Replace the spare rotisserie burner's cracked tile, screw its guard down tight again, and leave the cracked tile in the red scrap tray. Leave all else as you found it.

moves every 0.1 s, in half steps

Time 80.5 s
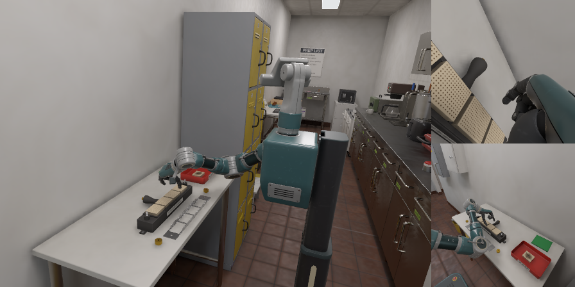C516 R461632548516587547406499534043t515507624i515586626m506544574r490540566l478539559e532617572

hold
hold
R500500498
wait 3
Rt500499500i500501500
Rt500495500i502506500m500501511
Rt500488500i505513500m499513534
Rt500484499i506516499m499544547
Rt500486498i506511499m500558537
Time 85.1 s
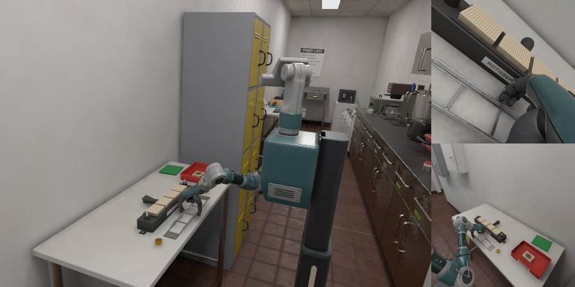C516 R484654531500600500407500536066t515506625i524587625m506587625r490540566l478539559e567635572

Rt500504500i500495500m500495500
Rt500504500i500495500m500495500
Rt500504500i500495500m500495500
Ri500495500m501500500
Rt500499500i500499500m500499500
Rt500510499i500496500m500495499r500500499l501500499
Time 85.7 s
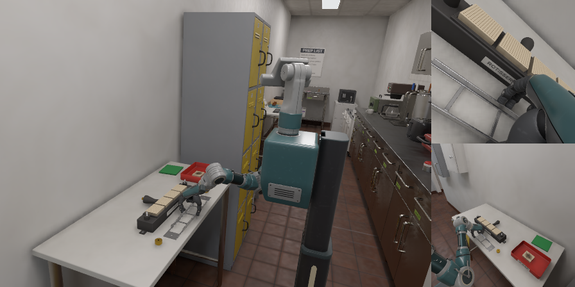C516 R484654531500600500407500536055t515511625i524580626m506581625r490540566l478539559e567635572

Rt501521497i499490499m499489498r500500497l501500498
Rt502529494i499485498m500486496l501500497
Rr500500497
Rt502530493i499483497m500484496r500500497l500500498
R501490496r500500497l500500498
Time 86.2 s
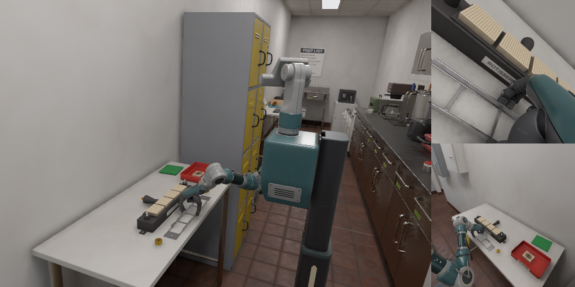C516 R484654531500600500407500536050t515514624i524579626m507579625r490540562l479540556e567635572

R501476496r500500497l500500498
R500456498i498484497r500500497l500501498
R500436498
R498420498r500501498l500501498
R498412498
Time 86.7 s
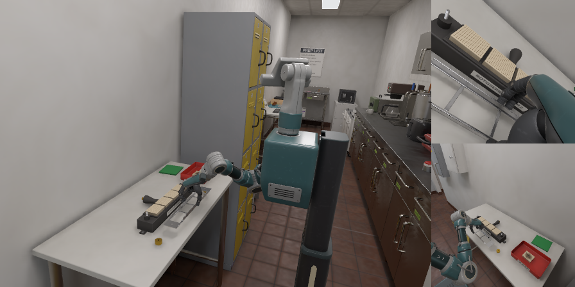C516 R484640531499600500407499535050t515514624i524579625m507579625r490540558l478541553e561634571

R485418501e438476502
R465434512r500501499l500501499e440472505
R445460520498500500500e453476503
R434486524e467482502
R430502525r499501499
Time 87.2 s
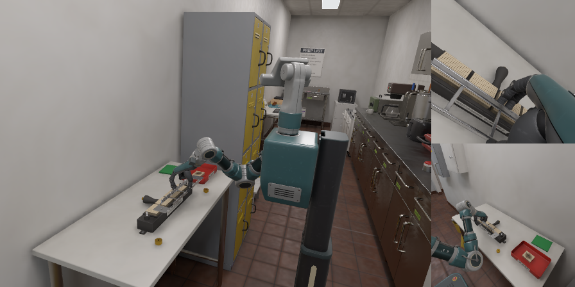C516 R472629535500600499406500535050t515514624i524579625m507579625r490541557l478542551e547628572

R430506527500500502500
R436506524
R450506517499498504500
R469504510
R489500504
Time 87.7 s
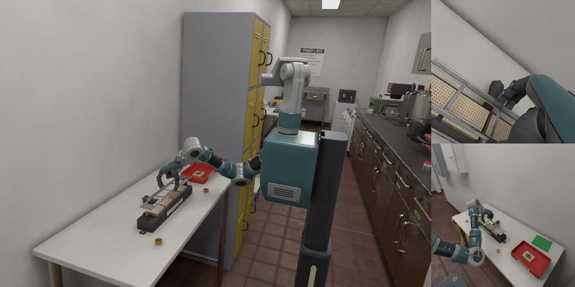C516 R458631541499600498406499534050t515514624i524579625m507579625r490542556l478542551e542626571

hold
hold
R499506496504502501500
R499514496506502499500
R499510496504502499500
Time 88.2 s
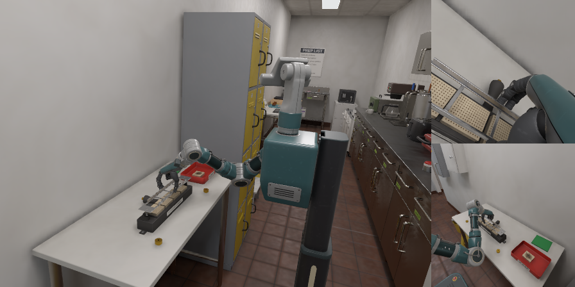C516 R458633541499600501406498535050t515514624i524579625m507579625r490542556l478542551e542626571

R500502498
hold
hold
hold
R503502496
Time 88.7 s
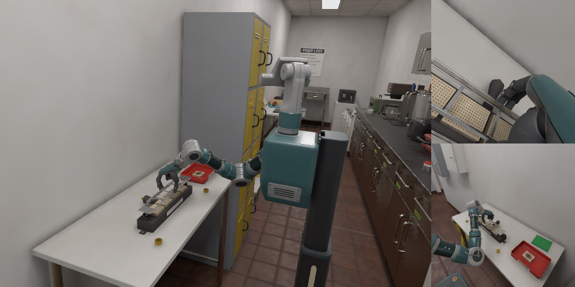C516 R458633541499600501407498536050t515514624i524579625m507579625r490542556l478542551e542626571

R501506496
R501508496
R500508498
R502510498
R502510498
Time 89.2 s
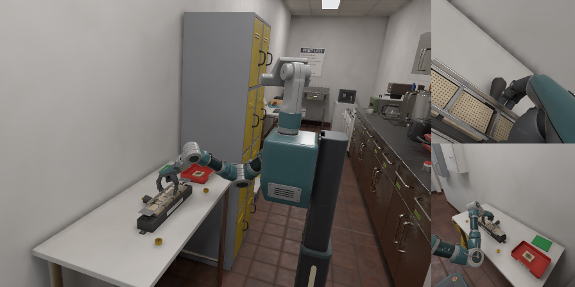C516 R458636541499600501407498536050t515514624i524579625m507579625r490542556l478542551e544627570

R501508496
R501508496
R501508496
R502508498
R502508498
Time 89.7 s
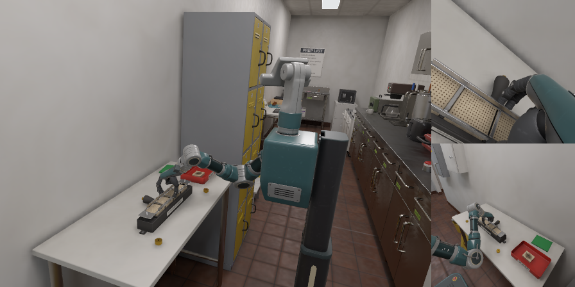C516 R458639541499600501407498536050t515514624i524579625m507579625r490542556l478542551e545628570

R503508496
R501504496
Rt503530493r500501499
hold
hold
R500498498
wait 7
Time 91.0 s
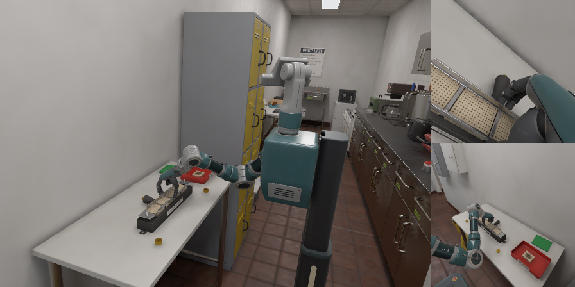C516 R458639541499600501407498536050t515514624i524579625m507579625r490543556l478542551e545628570

Rt502521497i499489499m499489498
R501500496t501506500i500497500m500497500
R501502496t500499500i500501500m500501500
Rt500499500i500501500m500501500
R503502496t500499500i500502500m500502500
Rt500498500i500502500m500502500
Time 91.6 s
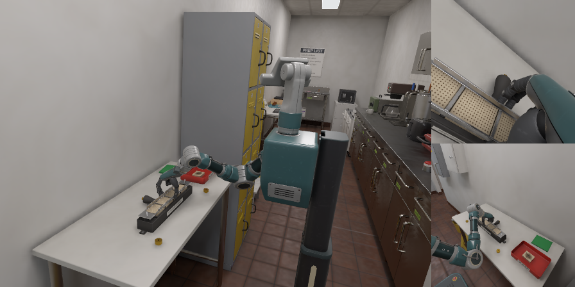C516 R458640540499600501407498536055t515511624i524581626m506581625r490543556l478542551e545629570

Rt500494500i500506500m500506500r500499502l500499501
Rt500493500i500508500m500508500r500499504l501498503
Rt500495500i500505500m500506500l501498506
Rt500498500m500502500r500499506l500500504
Rl500500502
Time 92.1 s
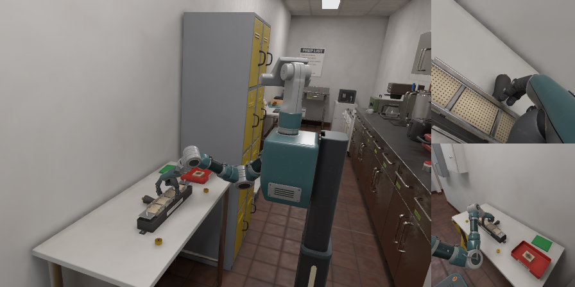C516 R458640540499600501407498536069t515504625i524588626m506589625r490541562l478540556e545629570

Rt500501500r500500503l500500502
R501492496r500500502
R501470496r500500502
R504448503502500502500t500503500i500497500m500497500r500499502l501499502
R517438528504498509500t500508500i500492500m500491500
